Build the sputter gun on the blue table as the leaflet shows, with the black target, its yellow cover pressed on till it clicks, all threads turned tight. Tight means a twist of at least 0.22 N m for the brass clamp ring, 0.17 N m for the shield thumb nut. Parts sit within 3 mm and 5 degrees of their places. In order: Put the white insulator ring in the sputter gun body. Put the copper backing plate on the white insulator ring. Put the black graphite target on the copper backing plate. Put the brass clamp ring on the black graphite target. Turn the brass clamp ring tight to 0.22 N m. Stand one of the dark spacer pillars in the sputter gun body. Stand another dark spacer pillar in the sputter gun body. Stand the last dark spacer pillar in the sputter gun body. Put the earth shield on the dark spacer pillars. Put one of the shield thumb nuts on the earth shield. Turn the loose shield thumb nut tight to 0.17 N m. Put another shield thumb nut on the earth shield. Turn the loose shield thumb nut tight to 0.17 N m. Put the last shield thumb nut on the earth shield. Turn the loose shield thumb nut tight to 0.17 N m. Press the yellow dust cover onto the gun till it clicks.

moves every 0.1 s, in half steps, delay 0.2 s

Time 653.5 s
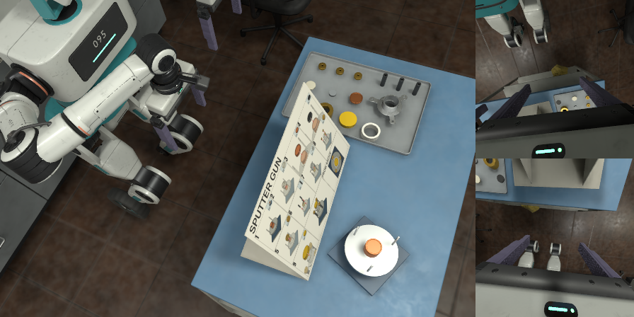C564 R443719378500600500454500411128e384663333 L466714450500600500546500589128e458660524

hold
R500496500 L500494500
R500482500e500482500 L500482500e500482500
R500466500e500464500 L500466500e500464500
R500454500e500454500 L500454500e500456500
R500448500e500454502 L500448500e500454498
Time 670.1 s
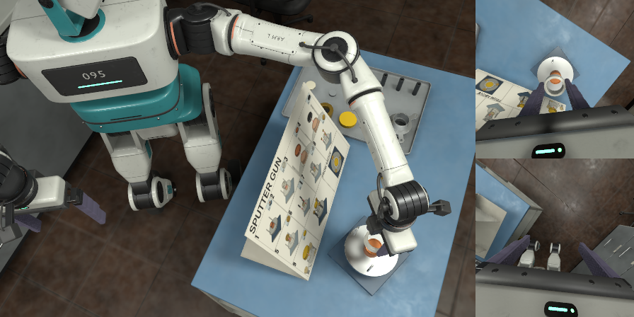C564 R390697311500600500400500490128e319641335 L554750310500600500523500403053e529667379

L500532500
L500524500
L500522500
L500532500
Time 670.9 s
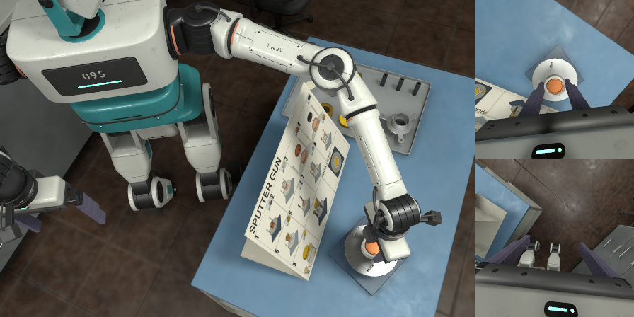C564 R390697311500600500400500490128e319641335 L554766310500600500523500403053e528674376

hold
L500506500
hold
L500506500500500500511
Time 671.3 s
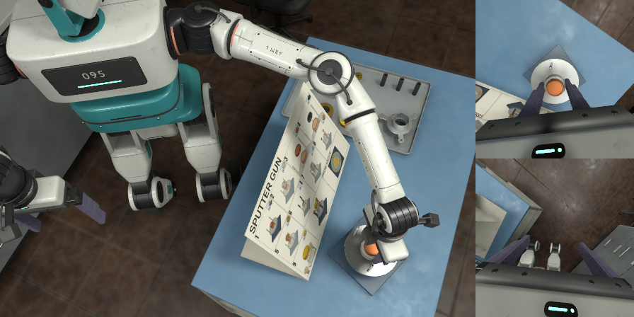C564 R389697311500600500400500490128e319641335 L554767310500600500523500403053e528674376

hold
hold
hold
L500496500
L500482500
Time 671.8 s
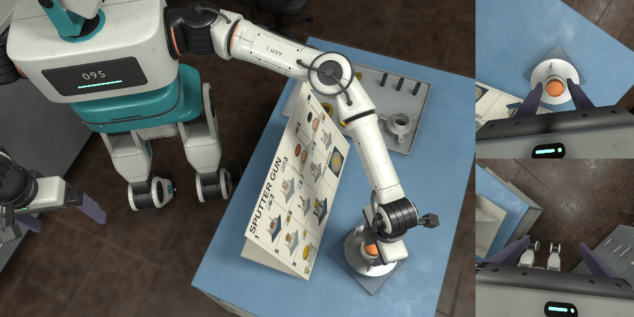C564 R390698311500600500400500490128e319641335 L554768310500600500523500403064e528674375

L500462502
L501432508
L502412520500498500496
L503430558502496500500
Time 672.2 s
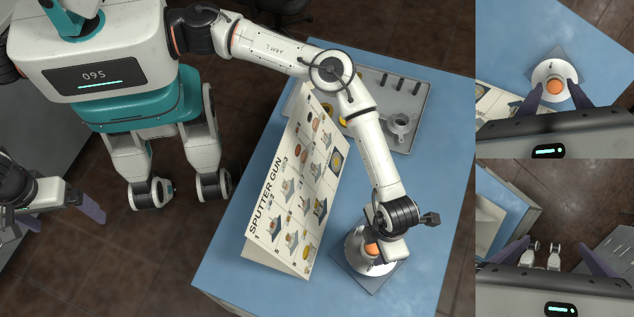C564 R390697311500600500400500490128e319641335 L554762310500600500523500403064e529671379

L505466598502494500500
L508500620500494502500
L506518624500494502500
L506526624502494502500
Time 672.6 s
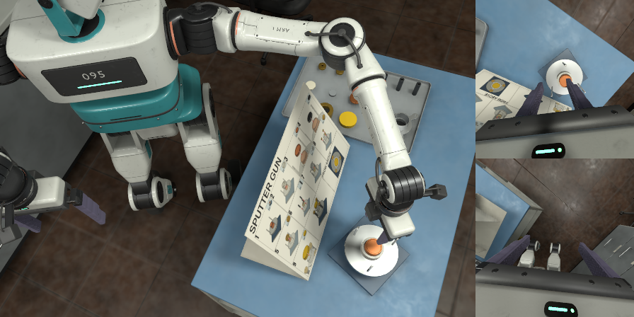C564 R390698311500600500400500490128e319641335 L555749325501600499526499403060e537669400

L506528624502494502500
L506526622502494502500
L506526622502494500500
L506526624502494500500
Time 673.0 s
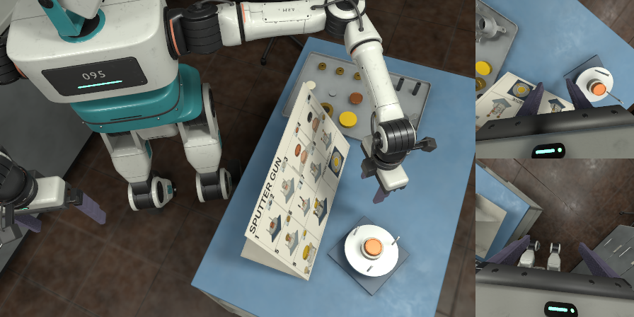C564 R390697311500600500400500490128e319641335 L557755352500600499530499405060e537679427

L506526624502494502500e458536604
L506526622500494502500e451532596
L506526620500494500500e444526591
L508526622502494500500e441516583
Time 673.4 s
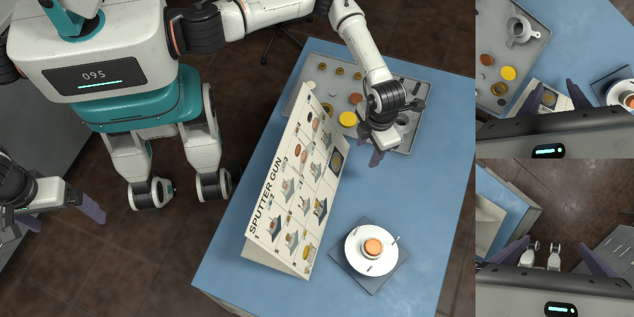C564 R390697311500600500400500490128e319641335 L558760379500600499534499406060e527687451

L506526622502492500500e440510573
L506526622502492500500e439504568
L506526622502494500500
L508528616500494502500e451472550
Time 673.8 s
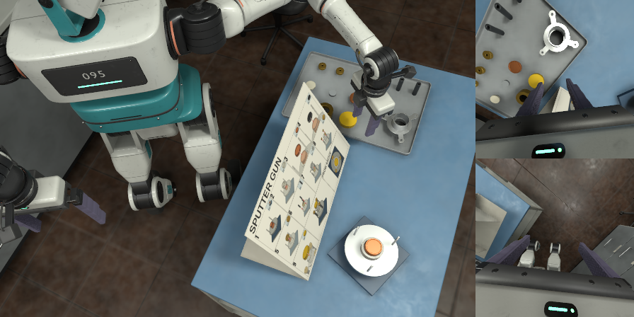C564 R390697311500600500400500490128e319641335 L559766405500600499539499408060e514690468

L506530602e468450536
L504530568502496500500e488450518
L502528532e500468504
L501518510e506486497
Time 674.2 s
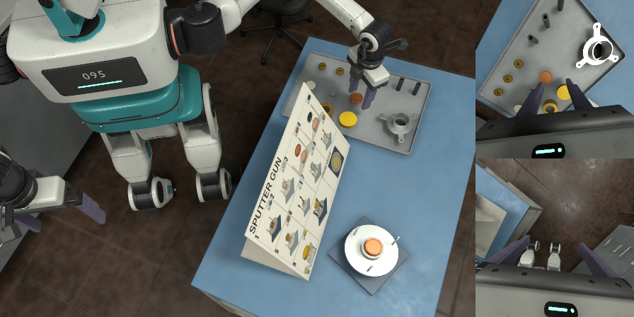C564 R390697311500600500400500490128e319641335 L561772429499600499543500410060e507682476

hold
hold
hold
L500510500e504494498
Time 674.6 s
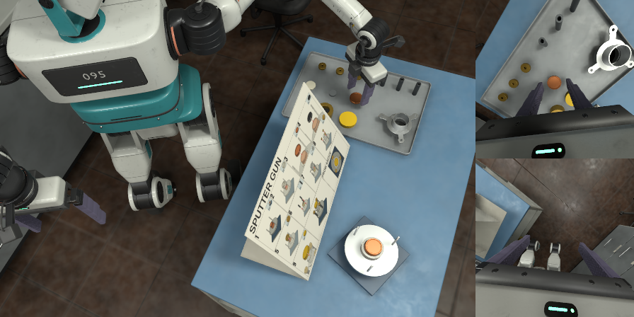C564 R390697311500600500400500490128e319641335 L561775431500600500544500410060e507680475

L500520500e507490495
L498522500e509494493
L498520500e505498495
L500514502e504494498
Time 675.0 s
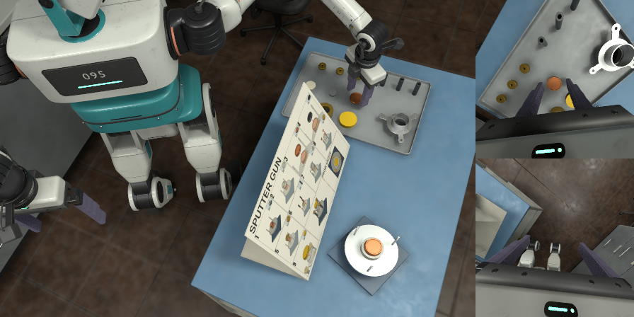C564 R390697311500600500400500490128e319641335 L561778431500600500543500410060e509679474

hold
hold
L500498500500500500460
L500500500500500500460
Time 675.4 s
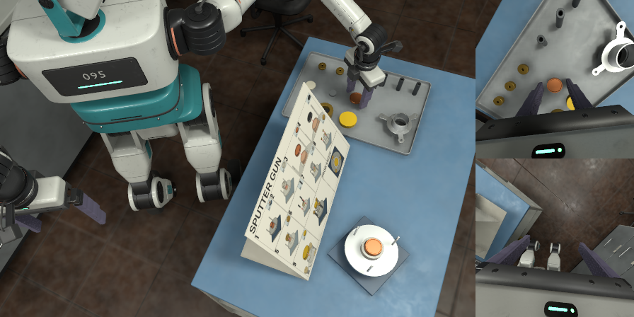C564 R390697311500600500400500490128e319641335 L561780431500600500543500410060e509678474

L500500500500500500460
hold
hold
L500500500500500500460
L500500500500500500490
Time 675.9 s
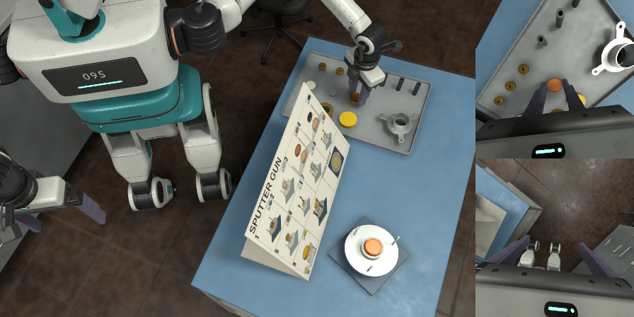C564 R390697311500600500400500490128e319641335 L561780431500600500543500410039e509678474

L500500500500500500490
L500500500500500500490
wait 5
L499484494e502480500
L498468484e509464495
L498458450500502500500
L496458414
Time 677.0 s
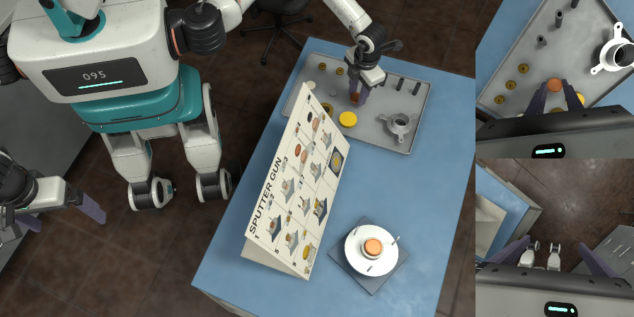C564 R390697311500600500400500490128e319641335 L561777430500600500544500410039e510674473

L493468390500504500500
L494476380e554504441
L494478376500504500500e553514437
L493478374e552514425
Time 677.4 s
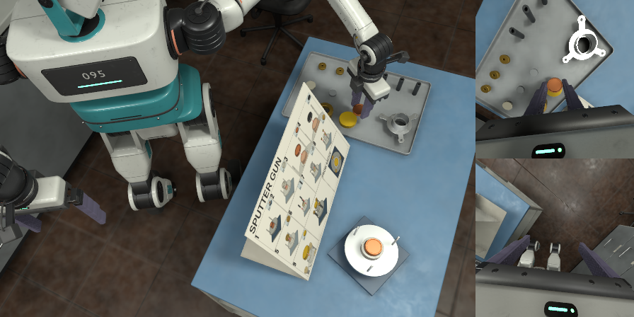C564 R390698311500600500400500490128e319641335 L559770408500600500541500409039e520672464

L493478374498504500500e551508420
L492480376e546508414
L494480376498504500500e542506409
L494480376e537506401
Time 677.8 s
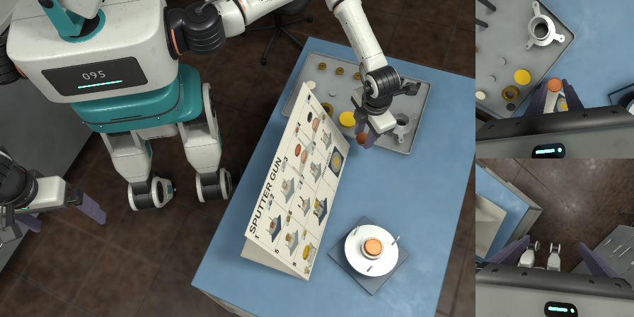C564 R390697311500600500400500490128e319641335 L558765380500600500539500408039e531674446

L494478376500502498500
L494478376500504498500
L494478376
L494480376498504500500
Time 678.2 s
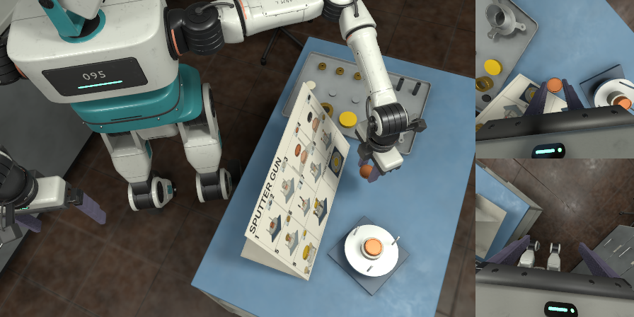C564 R390697311500600500400500490128e319641335 L557761353500600500537500407039e537675423

L494480376
Re500498500 L494480376498504498500e484494379
L494482382
L495486392498502498500
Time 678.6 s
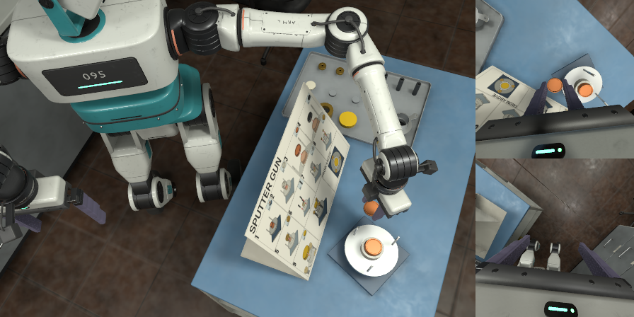C564 R390697311500600500400500490128e319641335 L555757330499600500535500406039e537676404

L496506430500502498500
L500518466
L503516490
hold
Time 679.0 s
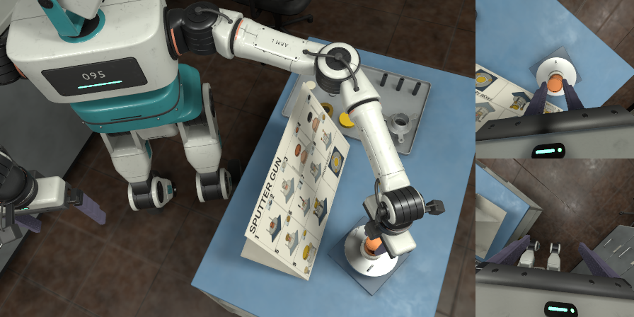C564 R390698311500600500400500490128e319641335 L554757310500600500533500406039e530676380

hold
hold
L502498502
hold
L502498502
